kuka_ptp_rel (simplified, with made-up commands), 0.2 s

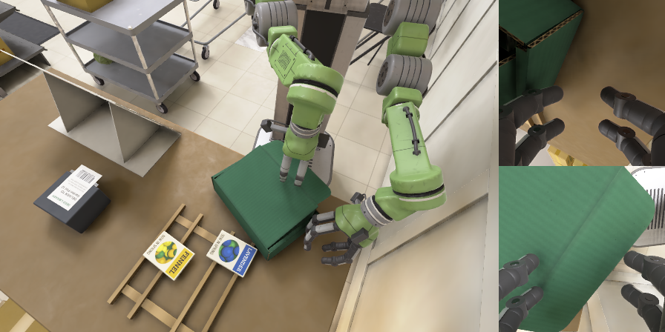R joints -22 8 73 27 60 -145 -95, 522 -6 912, -9 1 -100, -99 7 9, 80, tips 18 -48 147, 18 48 147, -18 48 146, -18 -48 146. L joints 1 22 34 42 58 -92 -76, 693 85 841, 33 -49 -81, 26 87 -42, 35, tips 19 25 147, 18 -26 147, -18 -25 147, -18 26 147. Torso joints 681. Base. Camera 902 -30 1460, -53 -13 -84, -24 97 0

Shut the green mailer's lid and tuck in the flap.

R: PTP_REL {A1 2.10, A2 1.77, A3 0.80, A4 -1.91, A5 1.65, A6 0.86, A7 2.72}
R: GRIP(67.1)
R: SET_thumb({thumb_x 0.0, thumb_y 3.6, thumb_z 0.0})
R: SET_index({index_x 0.0, index_y -5.2, index_z 0.0})
R: SET_middle({middle_x 0.0, middle_y -5.7, middle_z 0.0})
R: SET_ring({ring_x 0.0, ring_y 5.6, ring_z 0.1})
L: PTP_REL {A1 3.50, A2 -1.44, A3 1.24, A4 0.18, A5 6.81, A6 -2.66, A7 -0.75}
L: GRIP(35.2)
L: SET_thumb({thumb_x 0.0, thumb_y 1.3, thumb_z 0.0})
L: SET_middle({middle_x 0.0, middle_y -1.0, middle_z 0.1})
